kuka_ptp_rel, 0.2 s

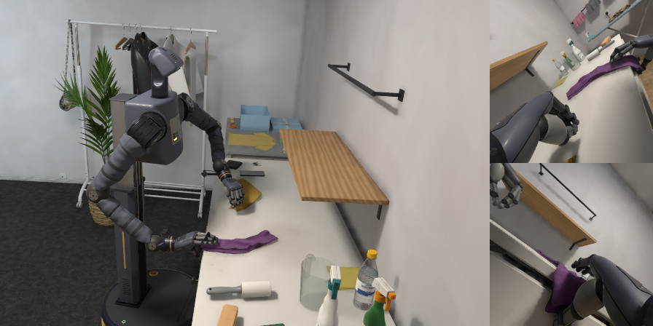R joints -39 6 3 93 -12 42 14, 332 -237 89, 83 14 -54, 53 10 84, 96, tips 15 -11 124, 21 104 125, 4 104 126, -13 104 122, -27 101 104. L joints 29 56 -82 121 -19 -24 67, 382 57 158, 26 -28 -92, -62 68 -39, 0, tips 14 -41 123, 21 -50 125, 4 -50 125, -13 -51 122, -28 -53 109. Torso joints 751. Base. Camera 683 -1699 1042, -14 93 -35, 98 17 6

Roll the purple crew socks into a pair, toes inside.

R: PTP_REL {A1 -0.89, A2 0.56, A3 -0.43, A4 1.36, A5 1.08, A6 -0.60, A7 -0.70}
R: SET_thumb({thumb_x 0.0, thumb_y 2.2, thumb_z 0.8})
R: SET_index({index_x 0.0, index_y -2.4, index_z 0.2})
R: SET_little({little_x -0.7, little_y -1.9, little_z 0.5})
L: PTP_REL {A1 0.06, A2 0.07, A3 -0.01, A4 0.08, A5 0.07, A6 -0.01, A7 -0.01}
